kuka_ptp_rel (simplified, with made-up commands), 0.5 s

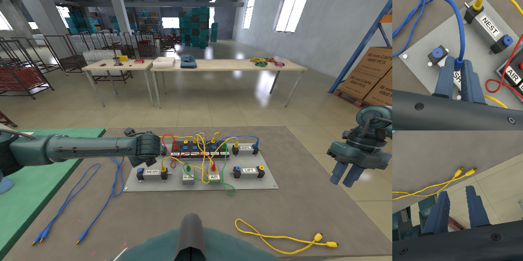R joints 88 86 -92 98 -81 103 31, 322 -469 199, -33 11 -94, -30 -95 0, 24. L joints 81 39 -99 117 44 -98 -62, 470 198 159, 48 37 -79, 61 -79 0, 11. Torso joints 426. Base. Head -2 39. Camera 115 -2 585, 78 -2 -63, -3 -100 0

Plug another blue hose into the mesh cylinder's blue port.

L: PTP_REL {A1 -3.68, A2 -3.28, A3 -8.63, A4 -0.46, A5 -16.87, A6 -1.66, A7 4.76}
L: GRIP(0.1)
